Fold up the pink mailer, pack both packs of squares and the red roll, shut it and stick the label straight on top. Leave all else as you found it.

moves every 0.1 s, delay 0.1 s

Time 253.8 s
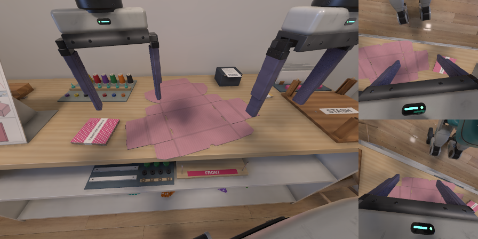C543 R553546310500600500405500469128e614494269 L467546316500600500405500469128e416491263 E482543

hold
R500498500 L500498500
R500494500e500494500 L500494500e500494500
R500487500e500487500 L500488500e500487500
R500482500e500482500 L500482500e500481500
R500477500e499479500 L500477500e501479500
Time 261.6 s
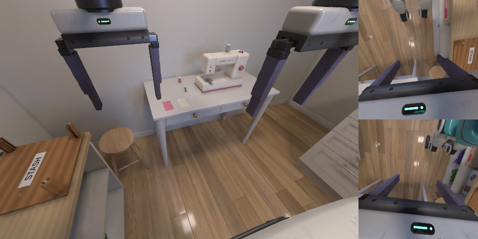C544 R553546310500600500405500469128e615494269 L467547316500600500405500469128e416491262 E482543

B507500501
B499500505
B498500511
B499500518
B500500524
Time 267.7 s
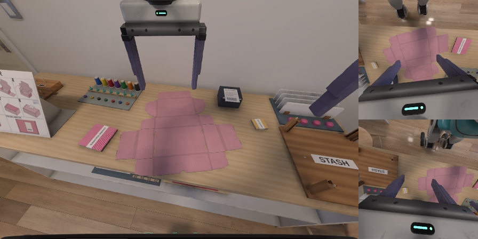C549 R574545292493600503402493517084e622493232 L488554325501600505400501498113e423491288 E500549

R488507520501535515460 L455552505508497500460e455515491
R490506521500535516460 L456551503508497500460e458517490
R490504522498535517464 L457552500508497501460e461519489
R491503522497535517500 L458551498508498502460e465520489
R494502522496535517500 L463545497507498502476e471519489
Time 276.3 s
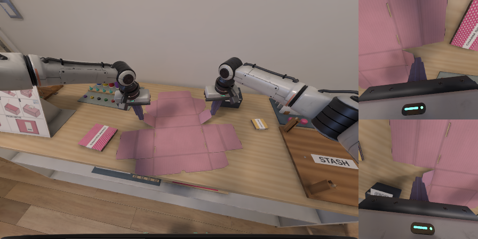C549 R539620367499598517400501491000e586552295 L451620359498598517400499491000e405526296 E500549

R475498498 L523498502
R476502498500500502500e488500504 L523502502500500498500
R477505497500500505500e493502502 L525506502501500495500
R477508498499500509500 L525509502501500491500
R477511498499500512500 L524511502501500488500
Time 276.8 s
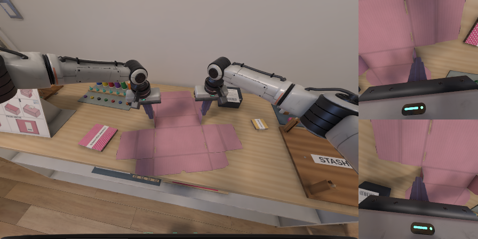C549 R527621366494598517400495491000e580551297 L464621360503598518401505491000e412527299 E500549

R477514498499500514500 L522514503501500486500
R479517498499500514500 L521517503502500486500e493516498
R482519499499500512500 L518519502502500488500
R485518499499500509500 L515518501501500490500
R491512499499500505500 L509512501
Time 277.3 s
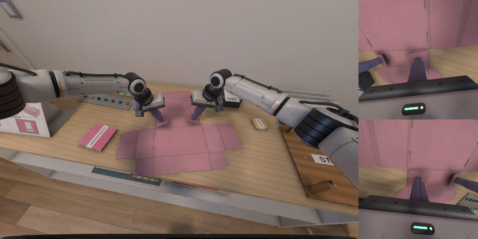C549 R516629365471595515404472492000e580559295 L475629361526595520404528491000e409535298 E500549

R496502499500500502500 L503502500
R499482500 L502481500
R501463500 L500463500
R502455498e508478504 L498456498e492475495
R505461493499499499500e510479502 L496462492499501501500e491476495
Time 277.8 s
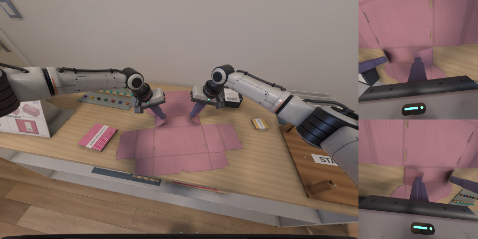C549 R514618364468594515405469492000e582556295 L477618361528594521405531491000e406532297 E500549

R515480480497499496500 L489480478497501503500e487482493
R526499466496499494500 L481499462495500505500e480488489
R533512457496499492500 L475511451494500507500e479491488
R536517453495499491500 L474515447494501508500e479493487
R537518451494499491500 L473518446493501508500e480496487
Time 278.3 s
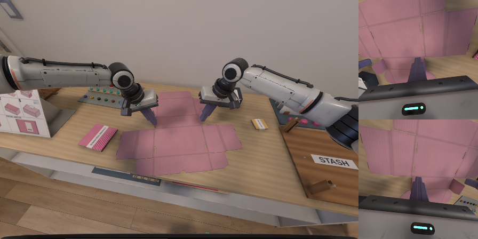C549 R526616349478597510403478491000e593554291 L468616343520597514403522490000e399525293 E500549

R537518451494499491500 L473518446493501508500e483496488
R537519451495499491500 L473518446493501508500
R537518452495499491500 L473518446493501508500
R535518453494499491500 L474518448493501508500
R531519458495500492500 L477518453494501507500
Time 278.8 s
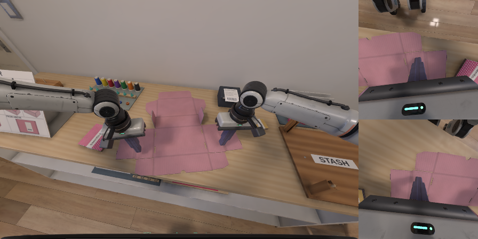C549 R546625322494600501401494491000e609555279 L453626314506600502401506490000e388524285 E500549

R521521472496500495500 L485521469496501505500e491514495
R509522487 L494522485497500502500e497517500
R502515496499499499500 L498514495498500501500e501511502
L500505500
hold
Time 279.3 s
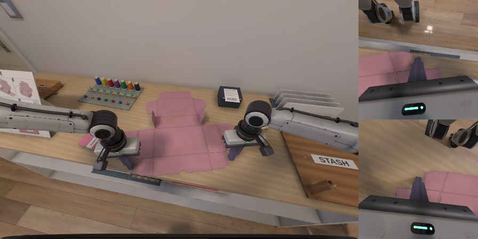C549 R553634312500600497400500491000e615557272 L448634302500600497400500491000e385530283 E500549

hold
R496502500 L504502501
R493501499 L508501501
R492496499 L509496501
R494489500 L506489501
R493480500e498490506 L506480501
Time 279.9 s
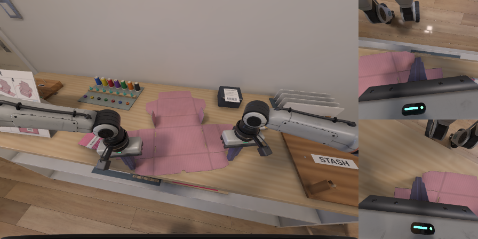C549 R552633311501600497400501491000e614557273 L450633302499600496400499491000e387529284 E500549

R491478500 L507478500
R498494501 L500494500
R507513502 L491513500
R507519501 L492519500
R501514500 L499515500
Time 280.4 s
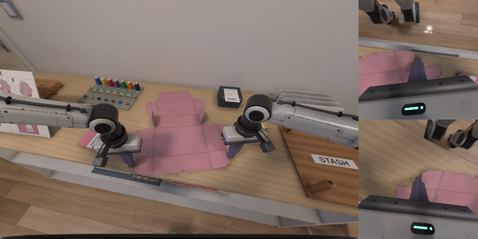C549 R552630312501600497400500491000e614555274 L449630302500600496400499491000e385529283 E500549

R497508500 L504508500
R496503500 L505502501
R496495499 L504494501e503494502
R496488499 L504488501
R494482499 L507482501
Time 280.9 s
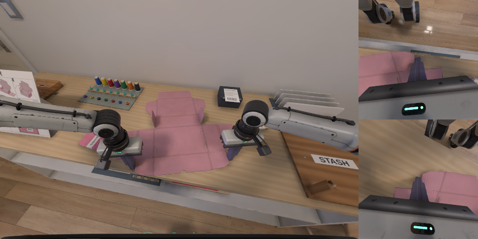C549 R551633311501600497400500491000e614557273 L450633302500600496400499491000e387530285 E500549

R491479499 L509480501
R487479499 L512480501
R485482499 L514481501
R483484499 L517483502
R481487498 L519487502
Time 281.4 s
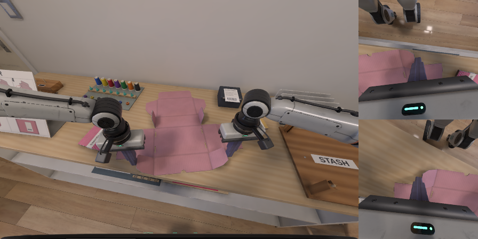C549 R547623311501600497400501491000e612554277 L454623303500600496400499491000e388525286 E500549

R478492498 L521493502
R477498498 L523498502500500499500e518497512
R477502498499500502500 L524502502500500497500e515499510
R476506497499500505500 L524505502501500495500
R475509497499500509500 L524508502501500491500
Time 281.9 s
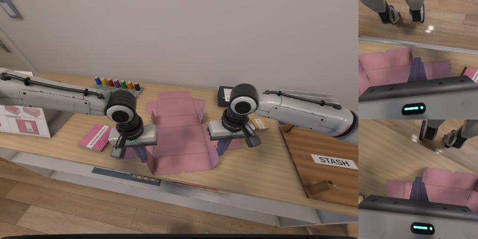C549 R536620310500600496400499491000e605555283 L465620304501600497400501491000e397524291 E500549

R476510498499500512500 L524510502501500488500
R478513498499500514500 L522514503501500486500
R479517499499501514500e507511489 L521517502501500486500
R482519499499500512500 L518519502501500488500
R485518499499500510500 L515519502501500490500
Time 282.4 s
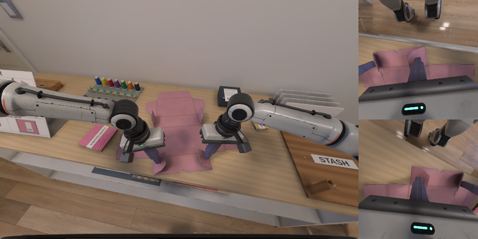C549 R522628309476597494403476492000e606562279 L479628305524597498403524491000e394534291 E500549

R491512499 L509512501
R497501499 L503501500501500498500
R499479500 L501480500
R500459500e501494503 L500461500e494477496
R501449501502500500500e504478507 L500451499e494472495
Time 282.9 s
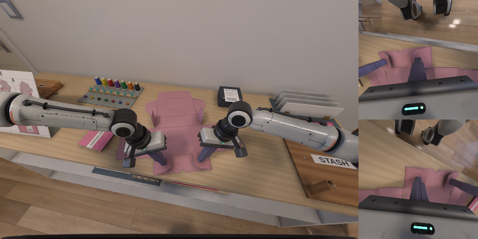C549 R519625309470595494405469492000e606562278 L482626305531595500405531491000e392532289 E500549

R503452502504501498540 L498454498502500502540e496472494
R511464509512503493540 L489469496508499508540e500473496
R518479515520506488540 L481486492516497515540
R524485519526508485540 L476496490522495519540
R525487520527508485525 L475499491524495519520
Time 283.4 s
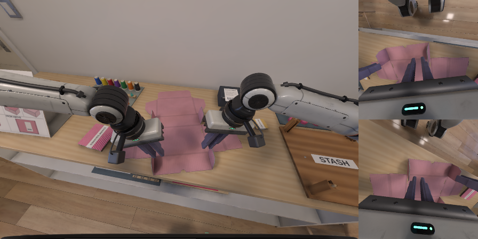C549 R525606313483597518402484493036e608551281 L476609303516597517402518493041e396517289 E500549

R515492513517505491500 L484499495515497511500
R504497505506502497500 L495499499505499504500
hold
hold
R500512501 L500512502
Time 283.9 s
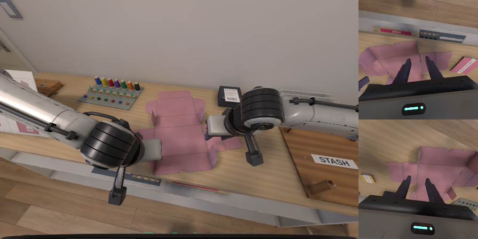C549 R530603318495592538400496497050e607550282 L470608301502594535400505491050e402515292 E500549

R500524504 L500524504
R500529505 L500528504
R500527505 L500527504
R500527504 L500527504e505518505
R499525504 L499526504e505516504
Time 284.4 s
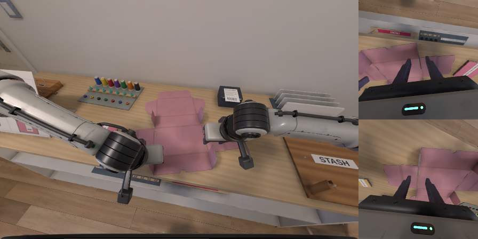C549 R530614320495592538400496497050e607555281 L470619303501594535400505491050e404523295 E500549

R500516502 L499516503e501510502
R500505501 Le500504500
hold
R500500500500500500479 L500499500500500500460
L500499500500500500460
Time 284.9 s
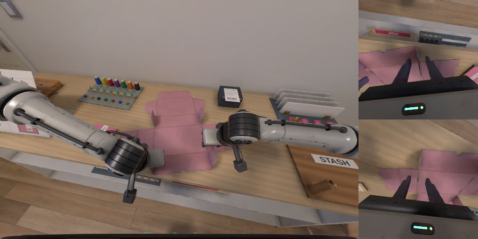C549 R530620321495592538400496497050e607558280 L470626304502594535400505491050e405527296 E500549

R500500500 L500500500500500500460
hold
L500500500500500500460
L500500500500500500474
hold
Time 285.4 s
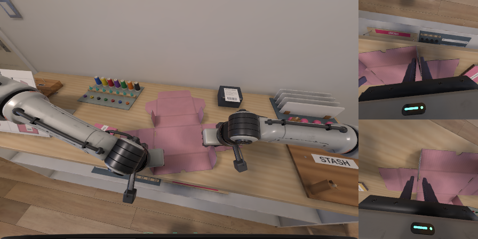C549 R530620321495592538400496497029e607558280 L470626304501594535400505491002e405527296 E500549

hold
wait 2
L500497501495500499500
L499494503488500499500
L498492507479500499500
L499491509473499498500
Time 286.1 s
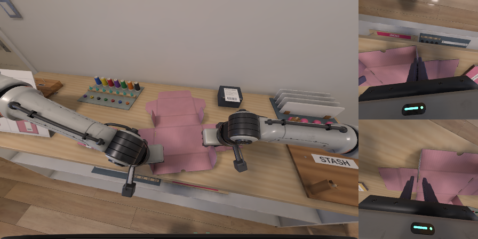C549 R530620321495592538400496497029e607558280 L470625305502596527401505491002e402525294 E500549

L500492511469498497500
L499494511466499497500
L499497510467500497500
L499500509469499497500
L500502507474500498500
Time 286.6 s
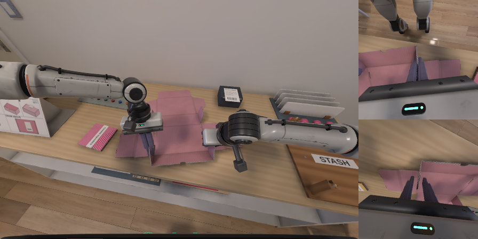C549 R530620321495592538400496497029e607558280 L469621311507596471401504488002e404529295 E500549

R500500500500500500470 L500504506479500498500
L500504503487500499500e523516507
hold
hold
hold
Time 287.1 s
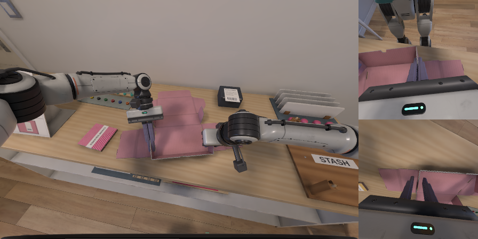C549 R530621321495592538400496497029e607558280 L469622314511582444401503486002e416540300 E500549

hold
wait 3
L500501499499500500528
hold
hold
hold
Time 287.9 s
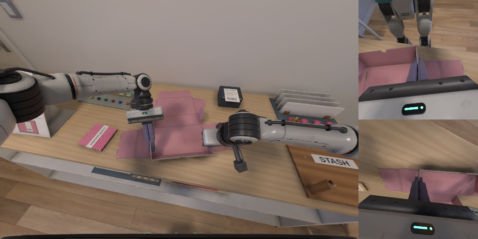C549 R530621321495592538400496497001e607558280 L469622314510582444401503486002e415540300 E500549

hold
L500500500499500500500
L500500500499500500540
R500501498497500500500 L500502506502501500500
R500500495495500499500 L499505513505501500500
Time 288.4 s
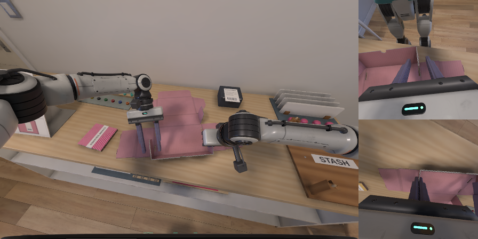C549 R530620321495592539400496497001e607558280 L469622314510581443401503486062e416540300 E500549

R501501489490500499500 L499506516506501500500
R502501484486500499500e497492505 L498507516506500500500
R502501479483500498500 L499507516507500500500
R502502475481500498500 L499507517507501501500
R503504474480500498500 L499507517507501501500
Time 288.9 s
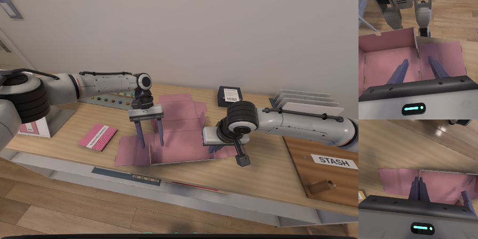C549 R531621312498599514400498498001e605556282 L469626324509588454401504488070e418540301 E500549

R503506474479500498500 L499507517507501500500
R502506476481500498500 L498507517506501500500
R502506479483500498500 L498507517506500500500
R502506484487500499500 L499507516507500500500
R501504489492500499500 L499506516507501500500e502498501
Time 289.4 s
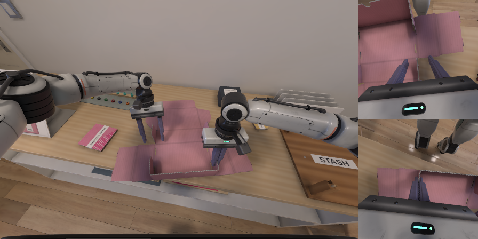C549 R532624301500599485400500498001e602557284 L468630332509593463401505490070e419541301 E500549

R501503493496500500500 L499504511e504497501
R501502496498500500500 L500501505502500501500
hold
R500502500 L500500500500500500500
hold
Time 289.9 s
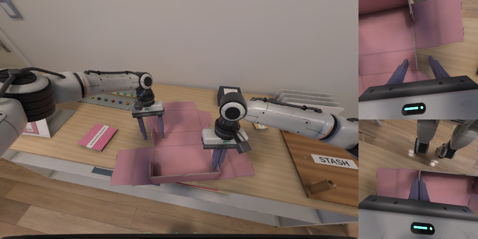C549 R532624298500598479400500498001e602558284 L468631336508595468401505491070e421540301 E500549

hold
L502500505500501500470
L504500509500503500460
L504500507500503500460
L502500502500501500460
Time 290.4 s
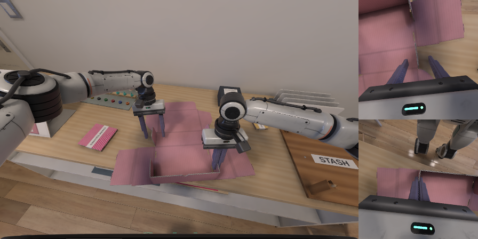C549 R532624298500598479400500498001e601558284 L469631338507594468400505494062e424541302 E500549

L500500500500500500460
L500500500500500500460
hold
hold
hold
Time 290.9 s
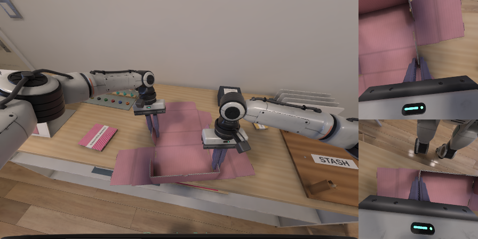C549 R532624298500598479400500498001e602558284 L469631338507594468400505494002e425542302 E500549

hold
hold
R500502501 L500498501503500500500
R499502502 L500496503506500501500
R499502504 L500493505512500502500
R499502507 L499491506517501502500
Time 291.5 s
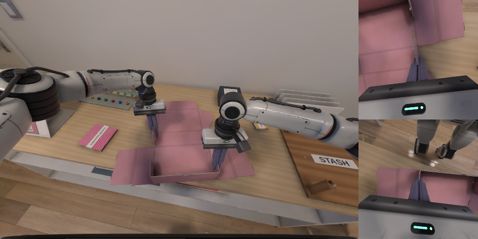C549 R532624298500598479400500498001e601558284 L469630339506596472400505494002e422540302 E500549

R498502509501501499500 L497489506522500502500
R497502511501502499500 L497487507526500502500
R497502512 L498487507531501503500e479465489
R498502512501501500500 L498487506534501503500e490466491
R498502511501501500500 L499489504533501502500e500475495
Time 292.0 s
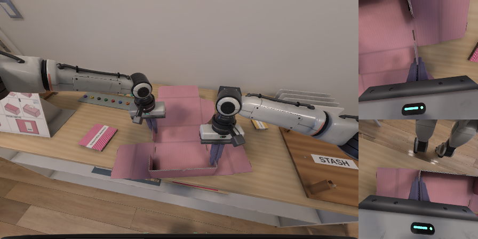C549 R530624303500598478400500500001e599558286 L468624342501599515400502497002e409524297 E500549

R498502511501502500500 L498492503531501502500
R498502512 L497495503531501502500
R497502513501501500500 L498496503533501502500e497541505
R498502512501501500500e497500502 L500497503534501502500e496562504
R498501512502502500500e496497503 L499499502532500501500e496570499
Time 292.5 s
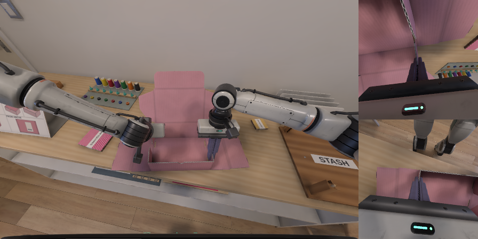C549 R529624308500597478400500502001e595558289 L468620342499573568400500499002e408526297 E500549

R498501511 L498501502528500500500e498562494
R498502509 L498503501523500500500e502553491
R499502507501501500500 L498504501517499500500e503539492
R499502505 L498505501511499500500e502527493
R500502504 L499505502505500501500e500515495
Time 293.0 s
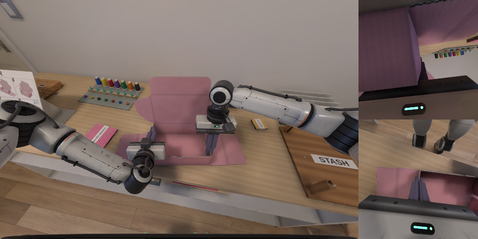C549 R528624313499598478400500504001e593557290 L468621342499535594400500499002e408555295 E500549

L499505502504500500500e502509498
hold
hold
R500502503501501500523
hold
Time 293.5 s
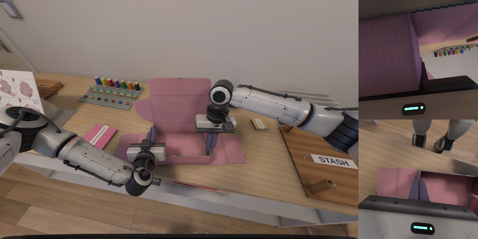C549 R528624313499598479400500504001e593557290 L468620342499533594400500499002e407557294 E500549

hold
hold
R499500501500500500515
R500488501
R500469501500500500460
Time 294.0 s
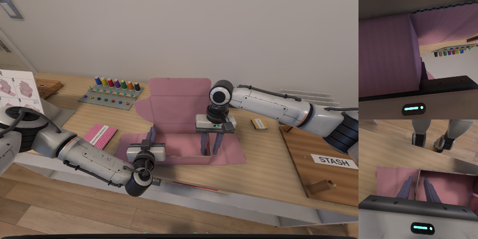C549 R528624314499598479400500505039e593557290 L468620342499533594400500499002e407557294 E500549

R504462502501503500500
R511467504502509499500
R525481510503520497500
R540497515504532496500
R551508518506540496500
